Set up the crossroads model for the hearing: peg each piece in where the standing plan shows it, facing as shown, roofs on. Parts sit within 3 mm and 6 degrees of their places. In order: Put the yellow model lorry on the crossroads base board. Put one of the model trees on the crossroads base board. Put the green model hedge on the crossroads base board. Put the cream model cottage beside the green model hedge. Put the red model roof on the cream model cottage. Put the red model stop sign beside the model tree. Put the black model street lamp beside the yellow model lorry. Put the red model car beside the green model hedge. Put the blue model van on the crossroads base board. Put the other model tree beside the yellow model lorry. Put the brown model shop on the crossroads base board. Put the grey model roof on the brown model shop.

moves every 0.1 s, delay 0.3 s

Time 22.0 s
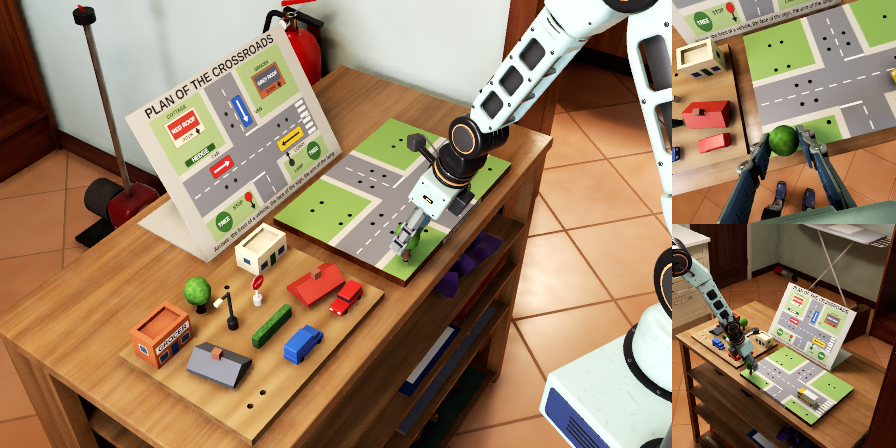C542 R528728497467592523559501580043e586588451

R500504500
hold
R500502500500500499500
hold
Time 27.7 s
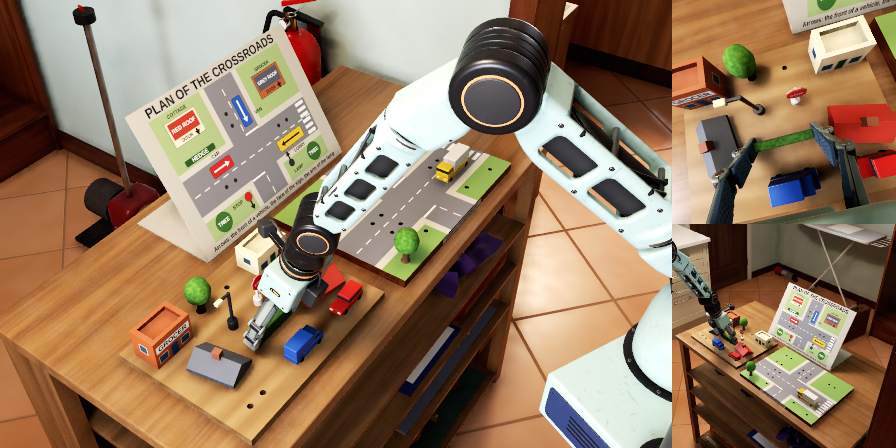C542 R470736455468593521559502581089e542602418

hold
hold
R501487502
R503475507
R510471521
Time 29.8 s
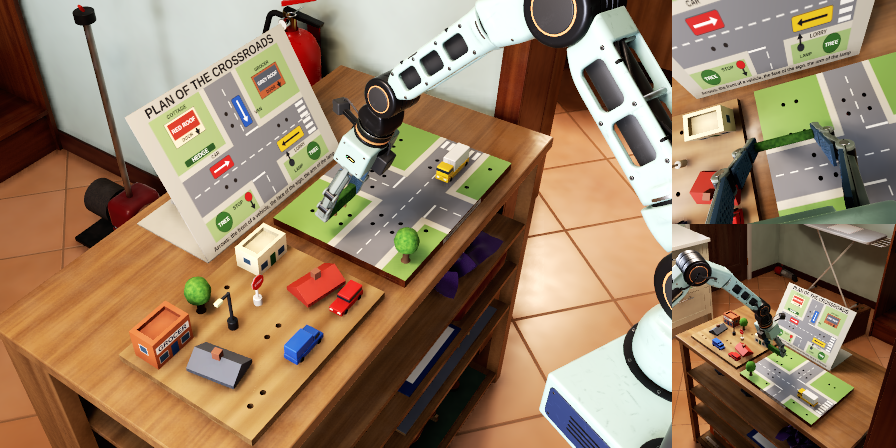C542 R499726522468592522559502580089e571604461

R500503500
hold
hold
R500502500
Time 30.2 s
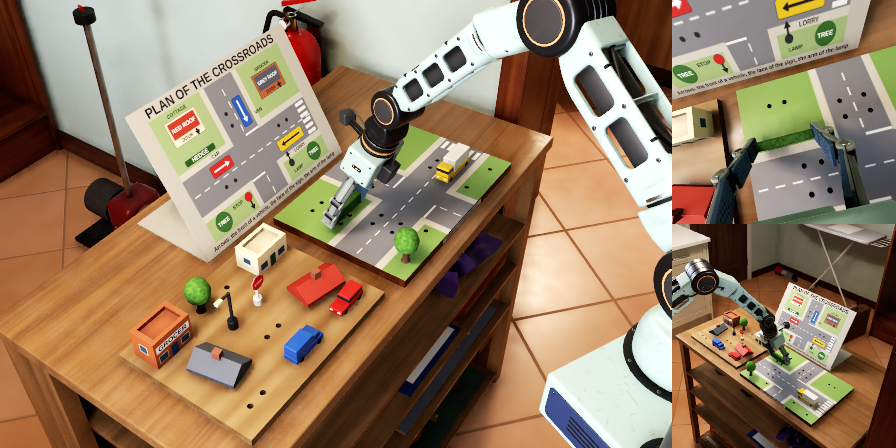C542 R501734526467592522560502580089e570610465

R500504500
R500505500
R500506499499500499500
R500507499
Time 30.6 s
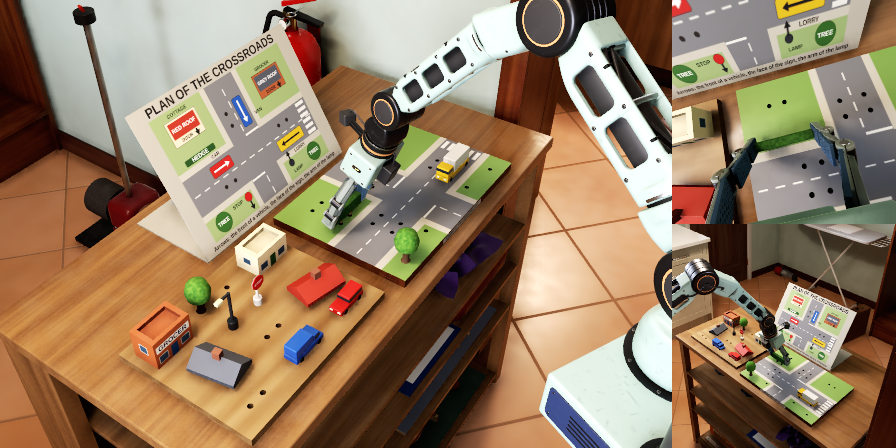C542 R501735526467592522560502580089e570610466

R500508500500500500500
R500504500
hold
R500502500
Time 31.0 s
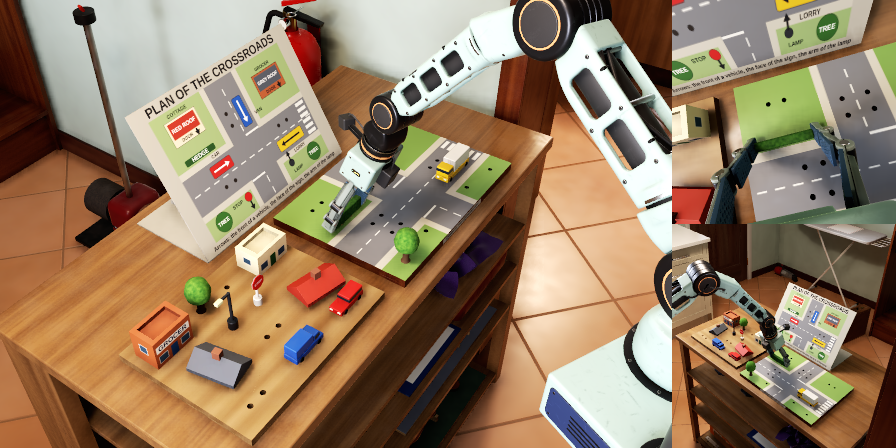C542 R501737526468592521560502580089e569611466

hold
R500502500500500500517
hold
hold
hold
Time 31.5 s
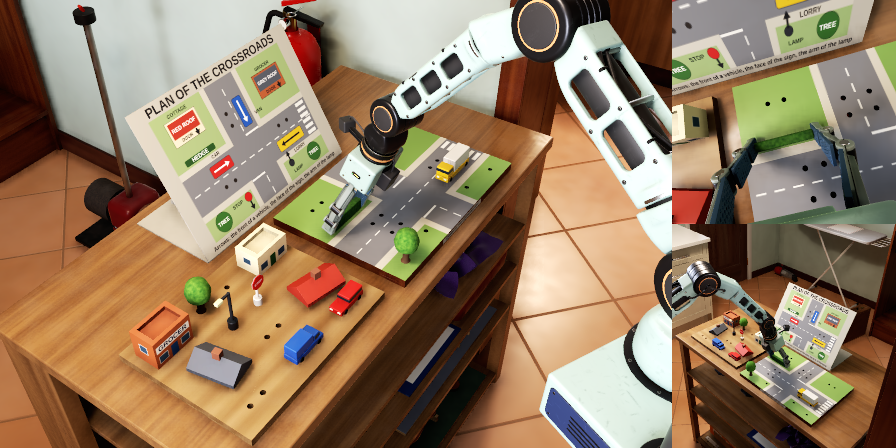C542 R501738526468592522560502580089e569612467

hold
hold
R499488499
R497476498500500500496
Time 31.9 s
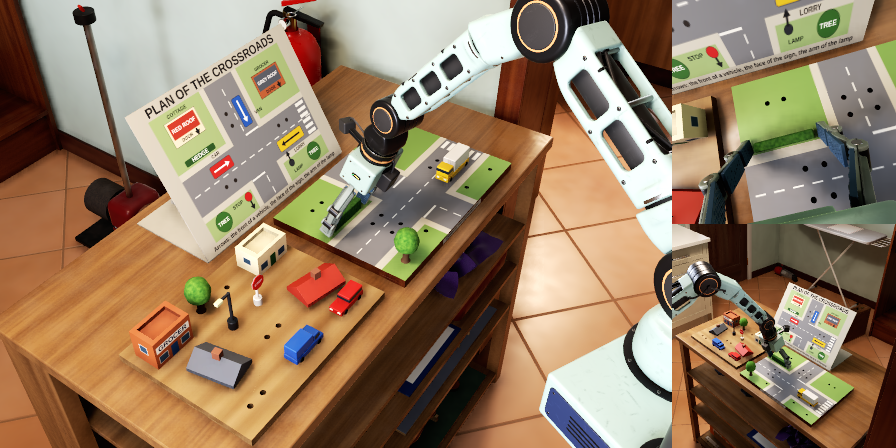C542 R501738526468592522560502580106e569612467

R489468492501500501500
R479467486501500501495
R470472480501500501500
R464481476501499501500
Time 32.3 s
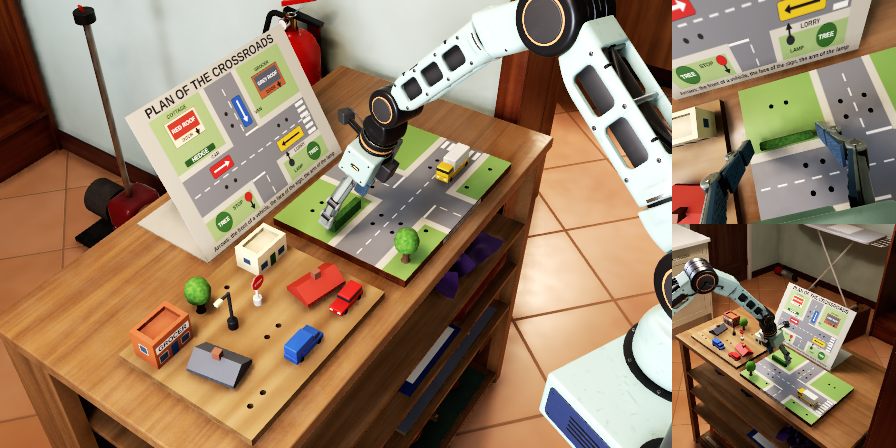C542 R499729524467592523560502580102e570607463

R460491474501499501497
R459497473501500502500
R459501472
R460502473501500501500
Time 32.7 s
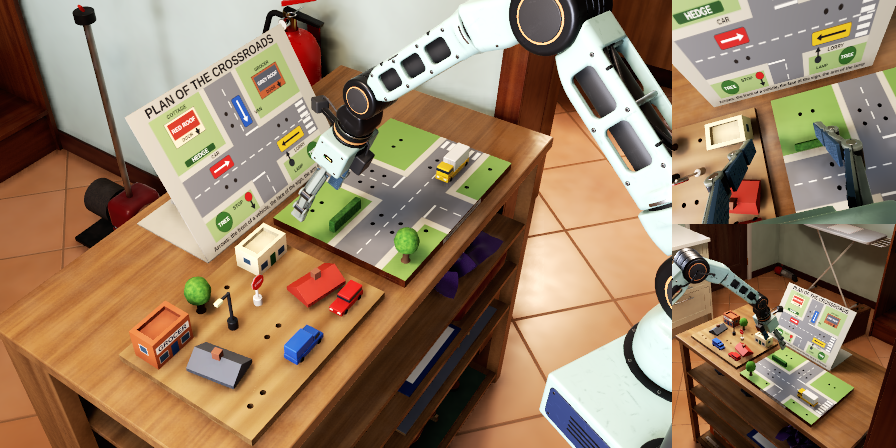C542 R484721514465591523559502581096e563603454

R465506477501499501500
R472509482
R484512489501500501500
R493513495
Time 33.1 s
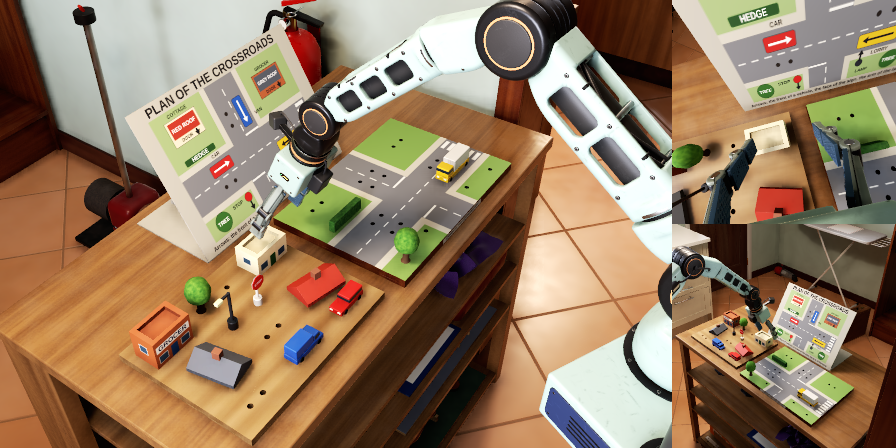C542 R469721504464590524559502581096e554606448

R498509498500500501500
hold
hold
R501512500
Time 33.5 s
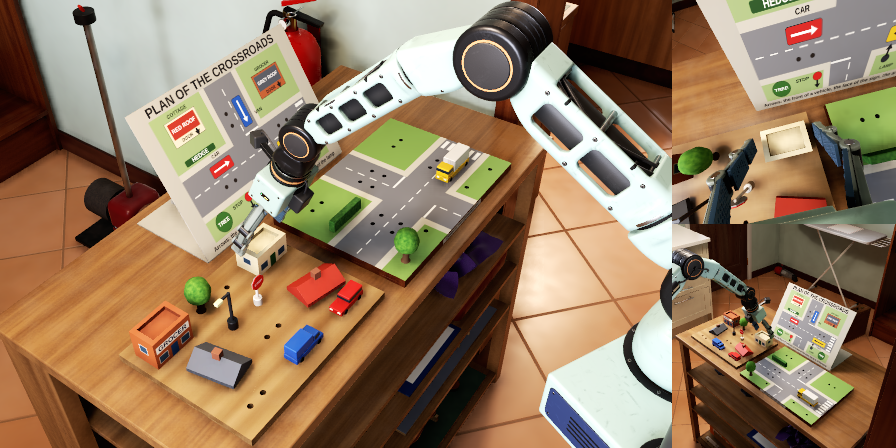C542 R463727500464590525559502581096e548610445

R501524500
R500524500
R499513500
R500505500
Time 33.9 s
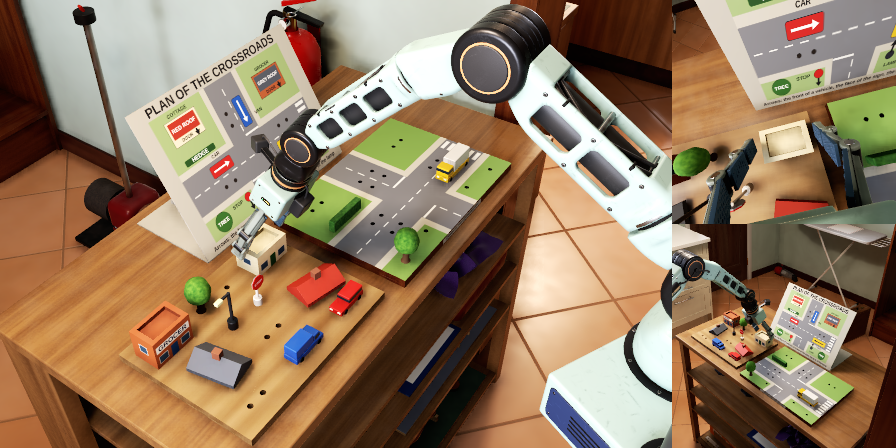C542 R463730500463590524559502581096e547611445

hold
hold
R501500500500500500460
R500500500500500500460
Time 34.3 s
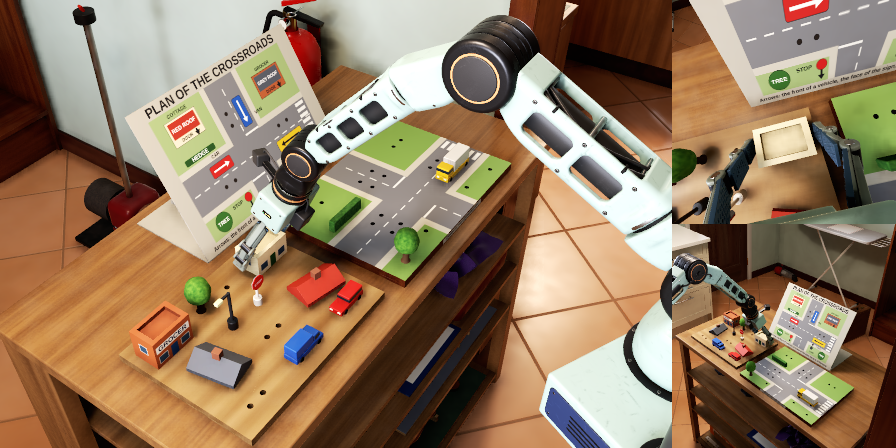C542 R463736500463590524559502581096e545615447

R500500500500500500460
R500500500500500500460
R500501500500500500460
R500501500500500500490
R500500500500500500490
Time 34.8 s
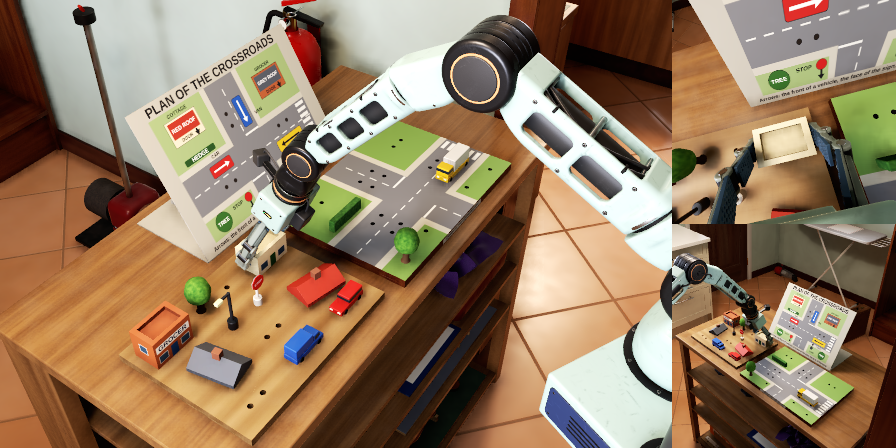C542 R463735500463590524559502581079e545615447

R500498500500500500490
R500494500
R500488500
R500485500
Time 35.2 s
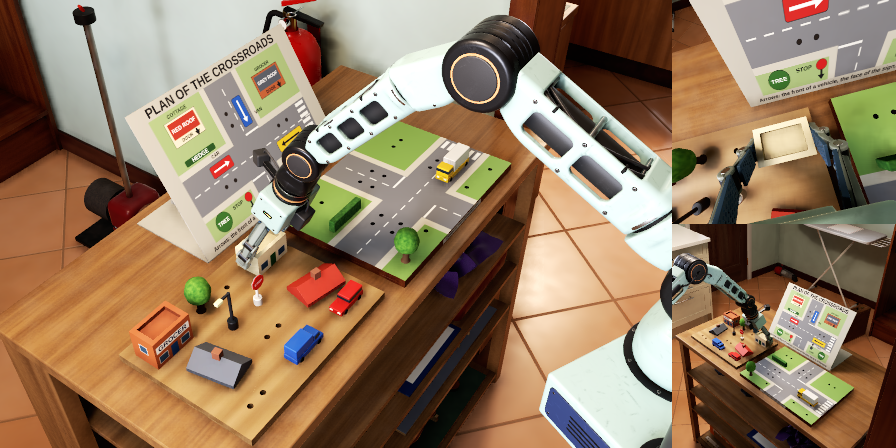C542 R463735500463589525559502581079e545615447

R500490500
R500497500
hold
hold
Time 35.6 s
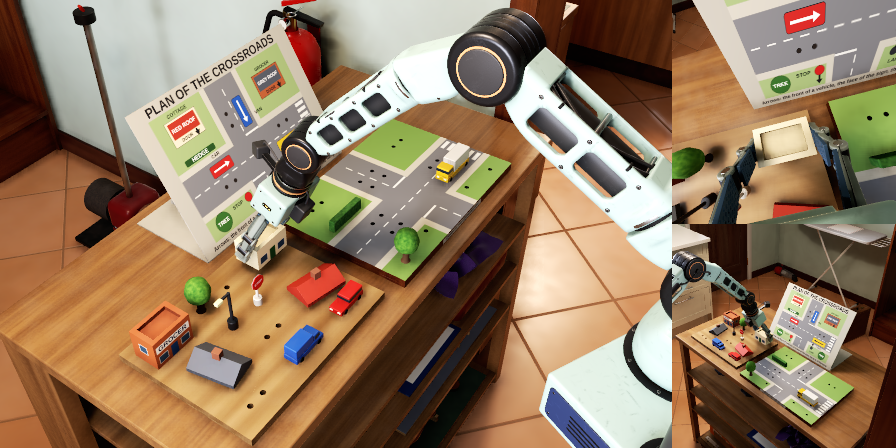C542 R463731500463589525559502581079e547612446

R504492506
R509486514
R517487525
R524493535
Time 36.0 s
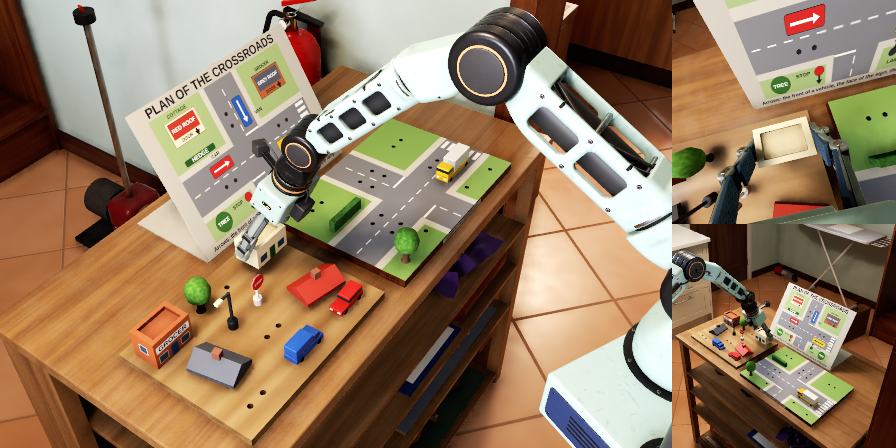C542 R463730500463590525559502581079e547612446

R527496541
R528498541
R527501540
R526503539500501500500
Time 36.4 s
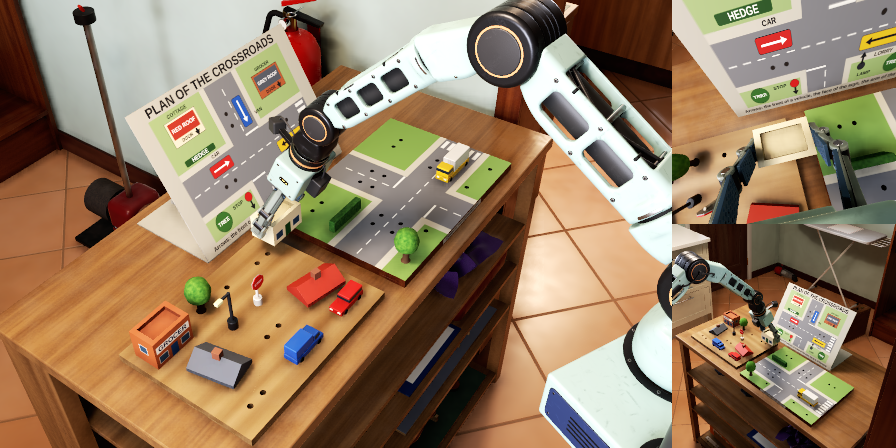C542 R473725515463589525559502581079e556610454

R524505535
R519508528
R511512516
R505513507501500500500
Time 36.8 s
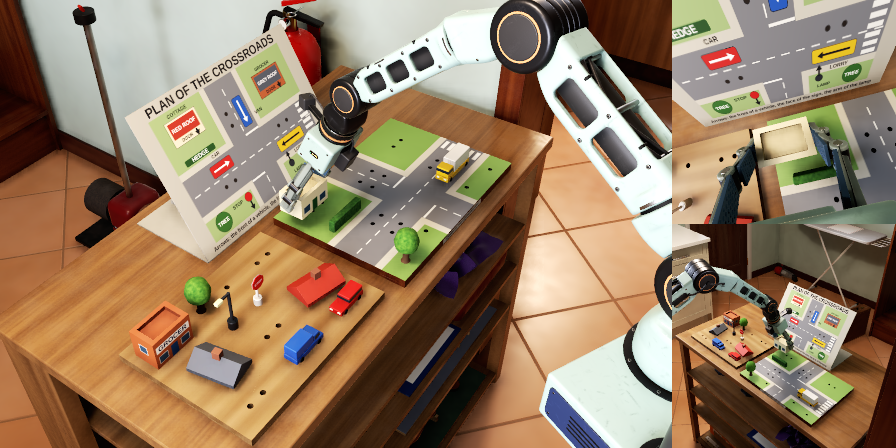C542 R483726530463589525559502580079e562613462

R501508502
hold
hold
hold
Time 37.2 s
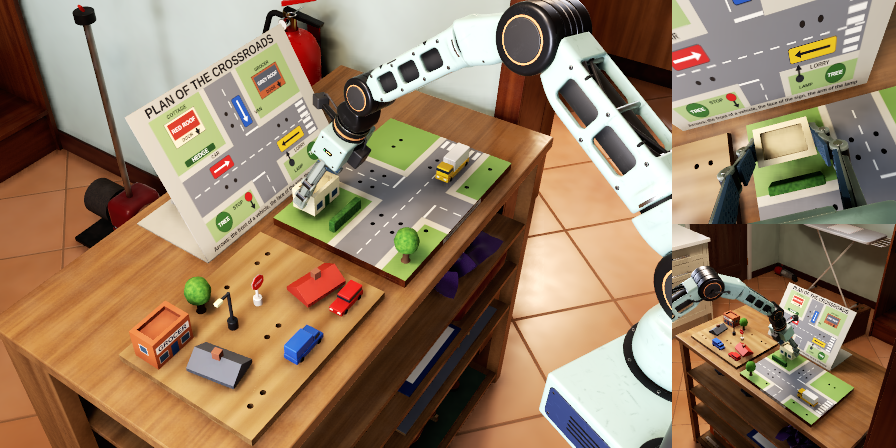C542 R487731536463589526560502580079e565617468

R500502500
R501504500
R501505500
R500506499
R500507499
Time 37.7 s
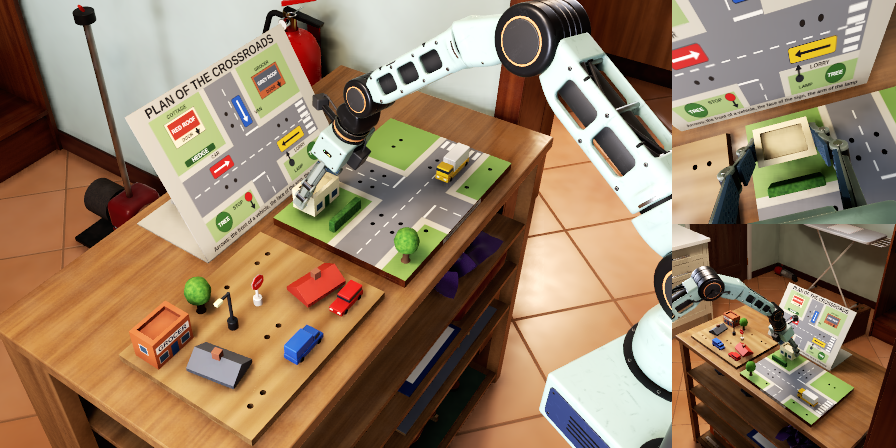C542 R487731536463589526560501580079e565618468

R500506500
R500503500
hold
hold
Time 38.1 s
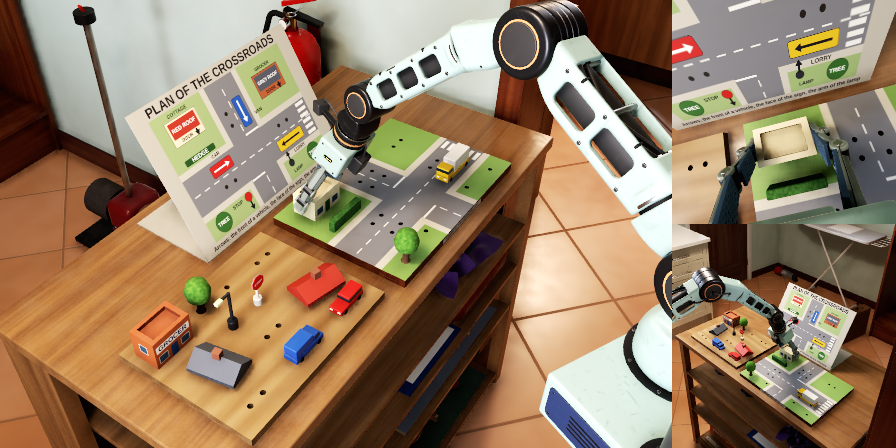C542 R487734536463589526560501580079e565619469

R500502500500500500517
hold
hold
hold
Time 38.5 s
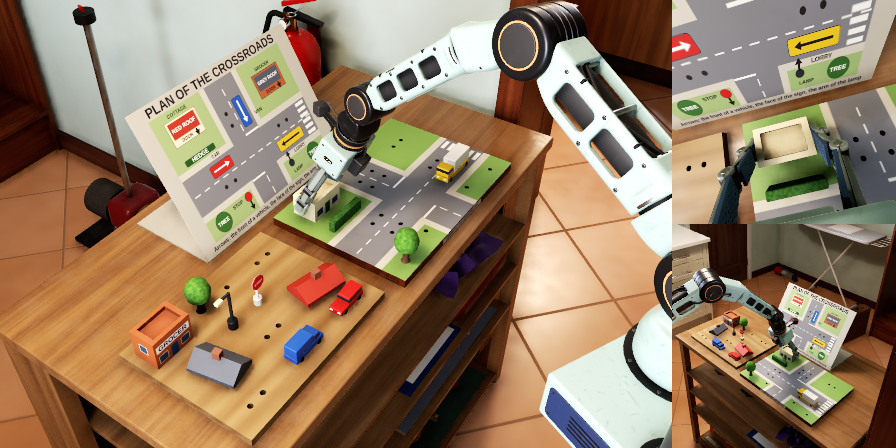C542 R487735536463589526560502580082e565620469

hold
hold
R500488500
R500476498
R501468488500502500500
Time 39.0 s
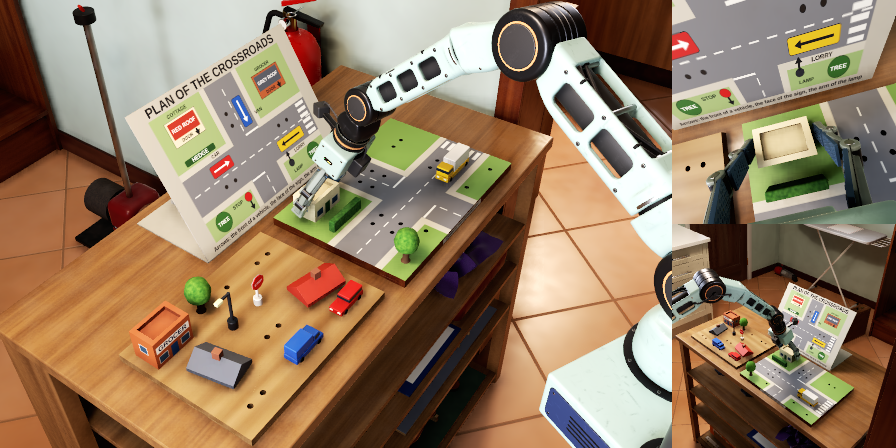C542 R487735536463589526560502580096e565620469

R501470475500504500503
R500477463500505500500
R501486455499505499500
R501494452499505499500
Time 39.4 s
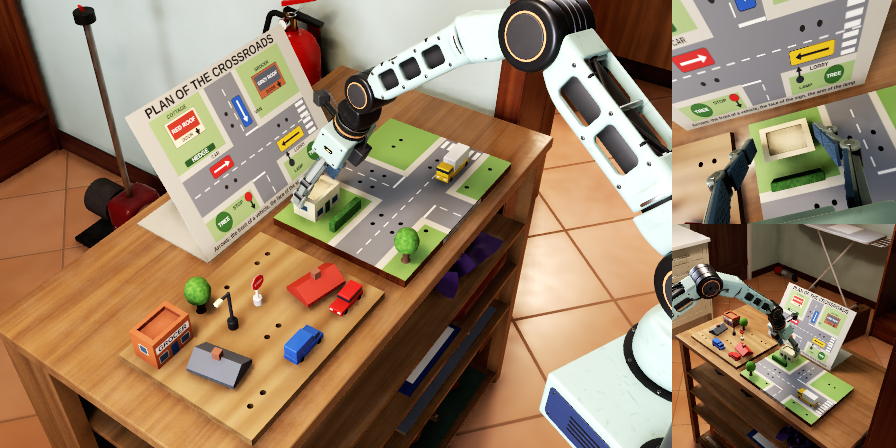C542 R487727534463589526560502580096e566614466

R500497452500505500503
R501499450500505500500
R501500451500505499500
R501502451500506499500
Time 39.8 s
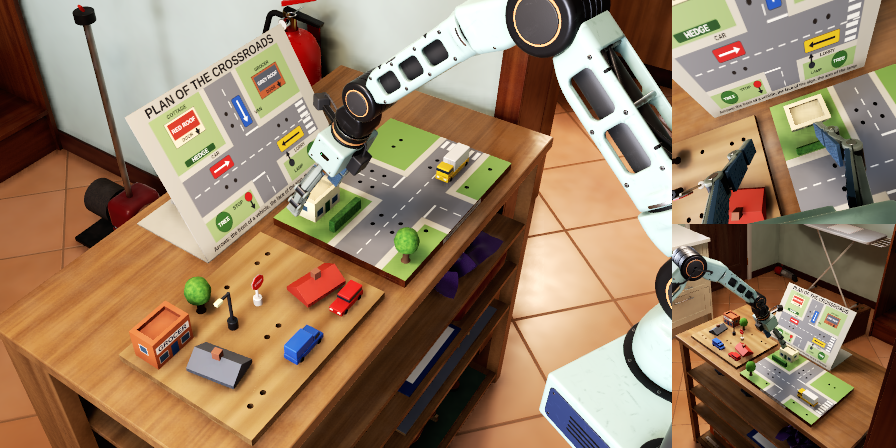C542 R487720516465589528566502575099e563601452

R501503453500505499500
R501507459499504499500
R500511467499504499500
R500514481
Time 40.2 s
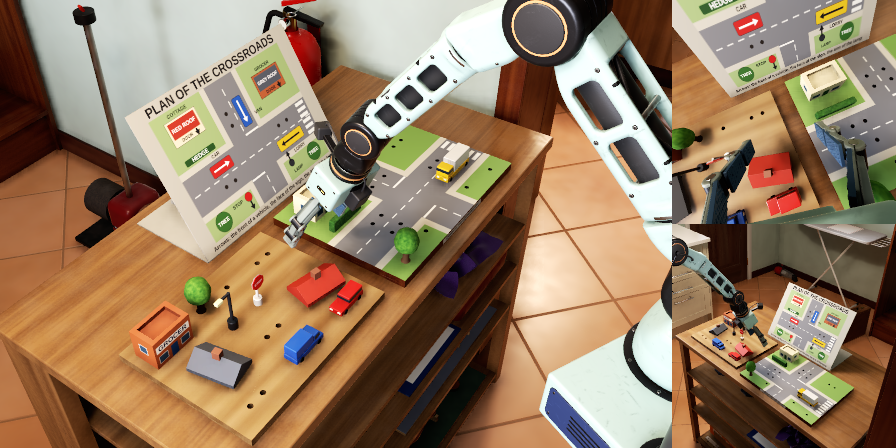C542 R488720494467589531572502570102e558593434

R500514492500501500500
R501509498
hold
hold
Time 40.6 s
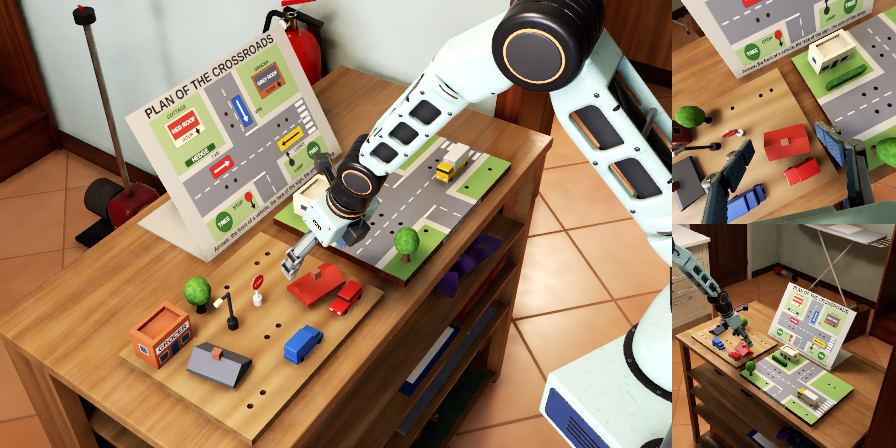C542 R488724480470590532575502566102e552593422

hold
R499517501
R499533501
R500531500
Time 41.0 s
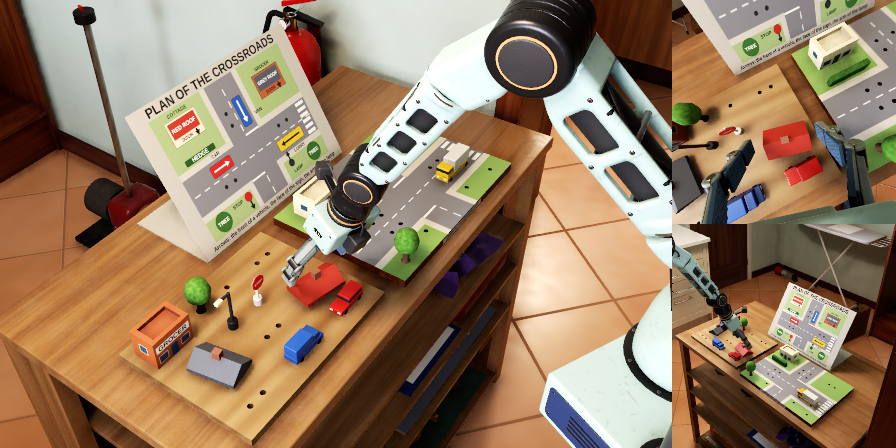C542 R488727479470590532575502566102e551594422

R500516500
R501505499
hold
hold
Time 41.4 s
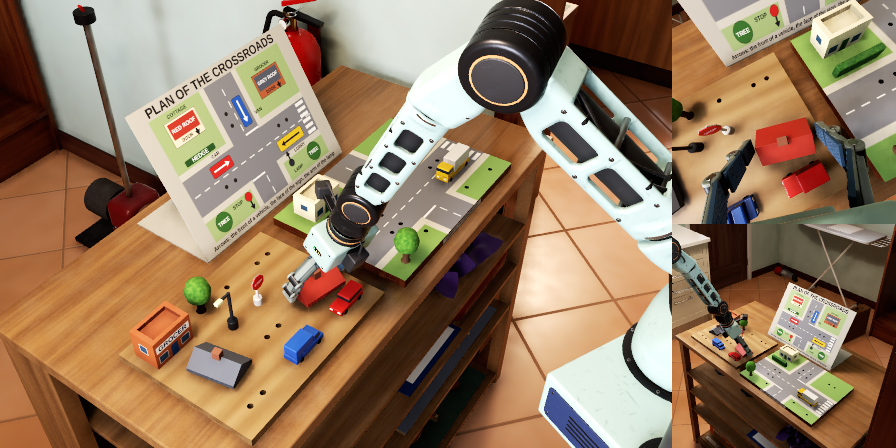C542 R488737479470590532575502566102e546600424

R499500500500500500460
R500500500500500500460
R500500500500500500460
R500500500500500500460
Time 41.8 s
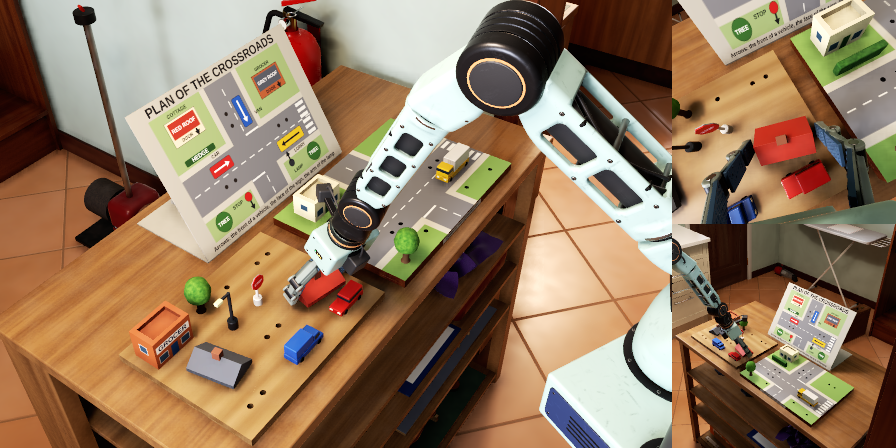C542 R488738479470590532575502566102e545601424

R500500500500500500490
R500500500500500500490
R500500500500500500490
R500497500
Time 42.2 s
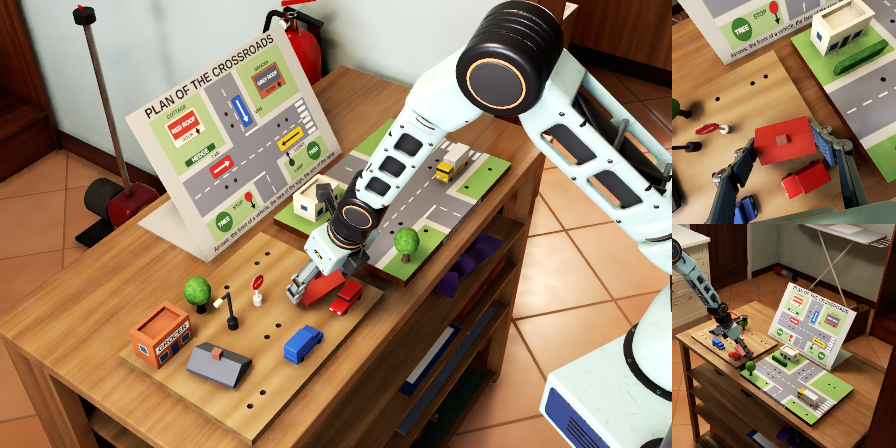C542 R488738479470590532575502566085e545601424

R500494500
R500489500
R500486500
R500490500
hold
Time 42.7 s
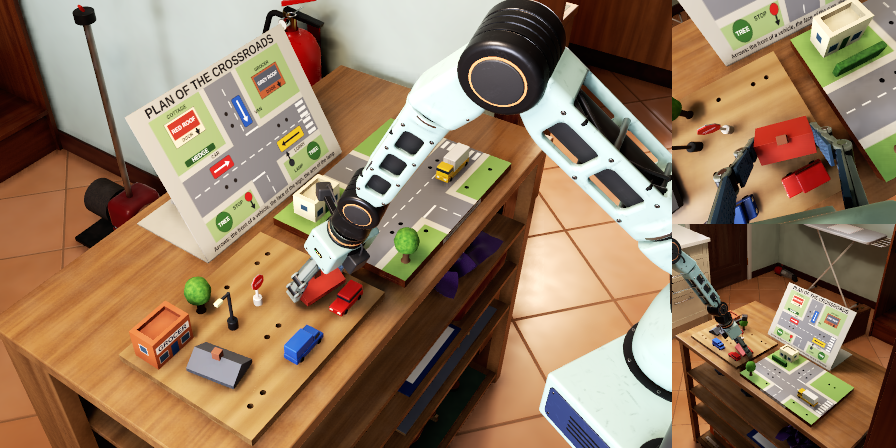C542 R488737479470590532575502566085e546600424

hold
hold
R500487504500499500500
R500475509500497500500
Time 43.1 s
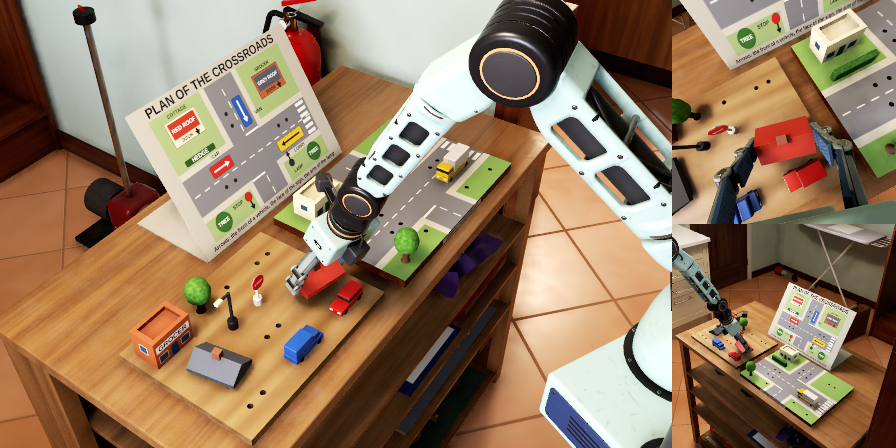C542 R488733479470590532575502566085e548598423

R500470523500496500500
R500474538500495500500
R499481549499495500500
R500489553499495501500
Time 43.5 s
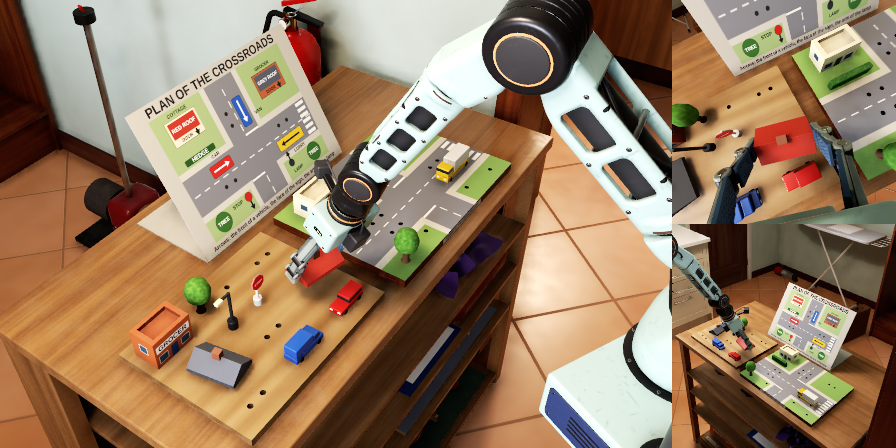C542 R488725484469590532573501568085e553594426

R500495554500494501500
R499498554501494501500
R499500554501495501500
R499502552500495501500
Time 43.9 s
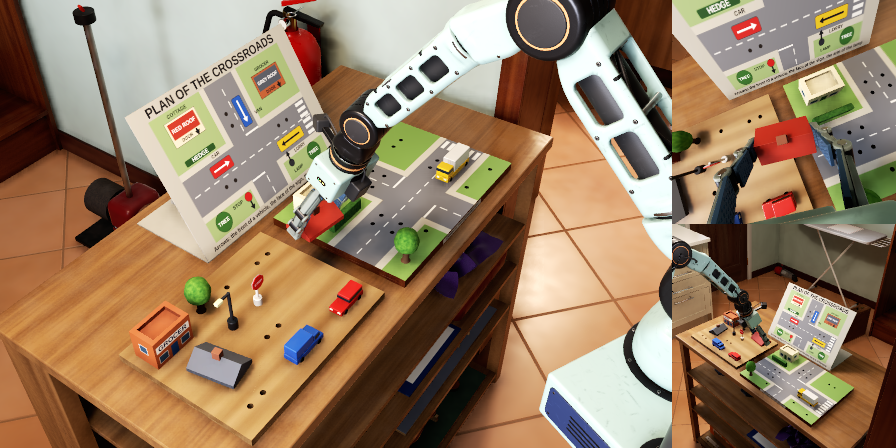C542 R488718506466590528567502574085e562596445

R500505547500495500500
R500510539501496501500
R499513524501498501500
R500514511501499501500
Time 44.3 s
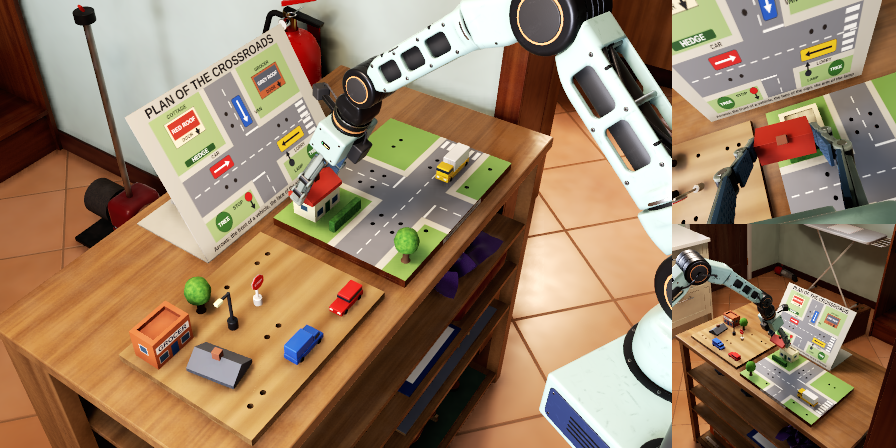C542 R488719527464590526562502578085e566604458

R499509502
R500504499
hold
hold
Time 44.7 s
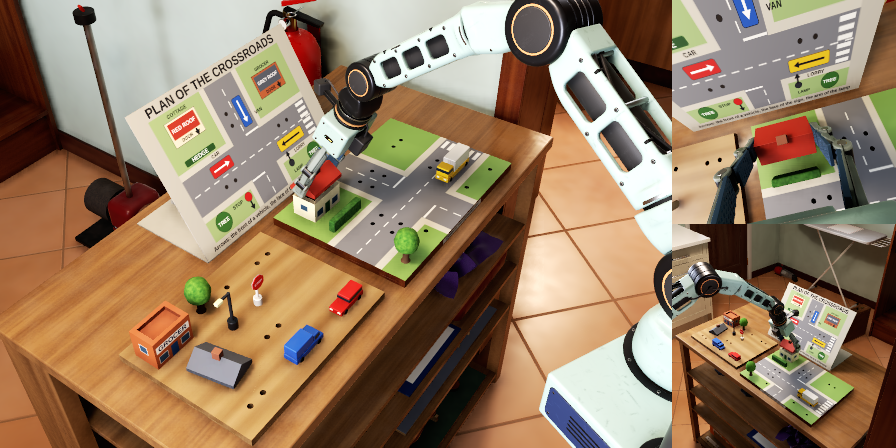C542 R488724536462589526560502580085e568613467

R500501500
R500503500
R500505500
R500506500
R500505499
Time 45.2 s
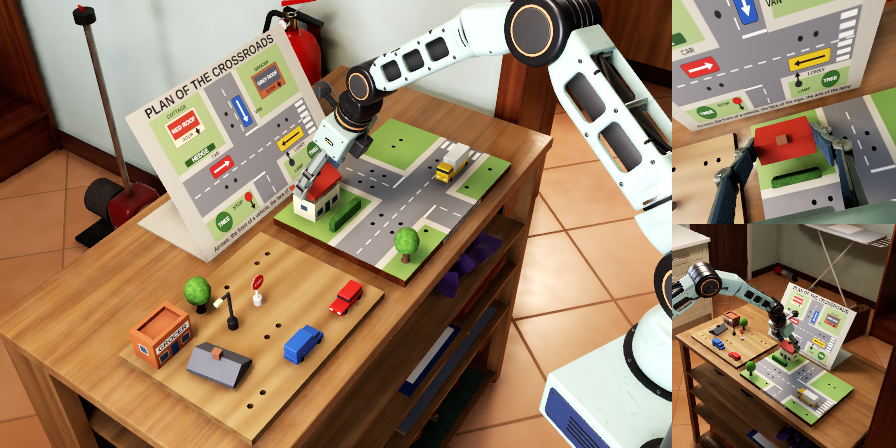C542 R488725536462589526560502580085e567614467

R500504500
hold
hold
R500502500500500500517
